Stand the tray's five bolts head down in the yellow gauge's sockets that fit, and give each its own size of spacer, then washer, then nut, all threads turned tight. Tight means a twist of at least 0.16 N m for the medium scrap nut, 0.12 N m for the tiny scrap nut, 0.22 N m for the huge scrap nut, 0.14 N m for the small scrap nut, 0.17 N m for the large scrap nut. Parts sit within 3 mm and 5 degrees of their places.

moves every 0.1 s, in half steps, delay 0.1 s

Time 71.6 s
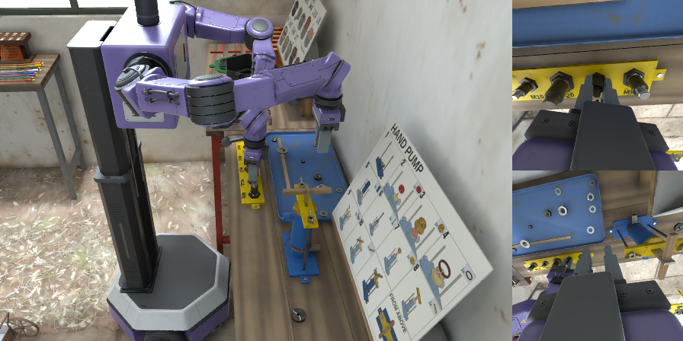C538 R547668491500600500508500400024e481604440 L504726531500600500482500402019e506635606

hold
L499498502
L499482502
L500460503
L507428511e505456525
L516410527e506446539
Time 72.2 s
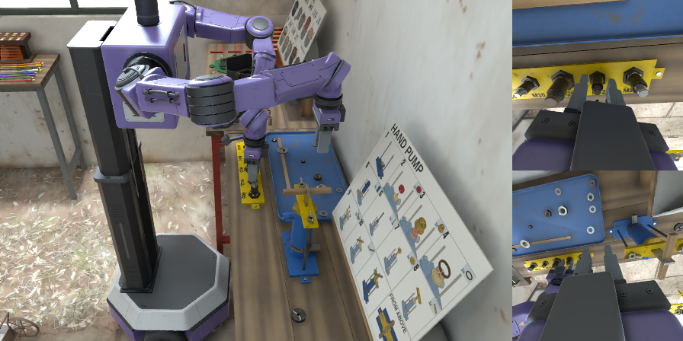C538 R548668491500600500508500400024e481604440 L504724531500600500483500402033e507633607

L538412561e502446572
L556432595502500501518e495452598
L572460622e488472613
L579486633e480492619
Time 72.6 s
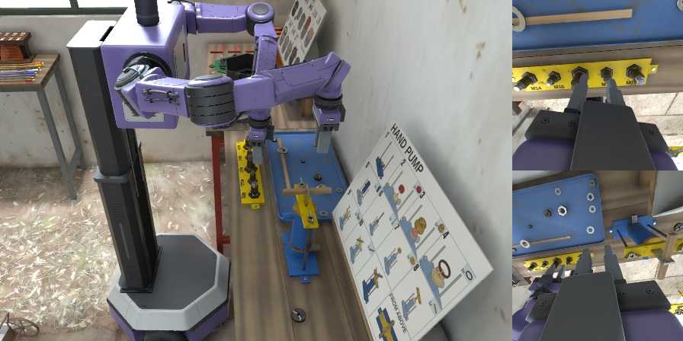C538 R547668490500600500508500400024e481604440 L509710538501600500483500402045e507624617

L581512634e474508614
L579534633e470520603
Re498500499 L569556619e471534580
L559568600
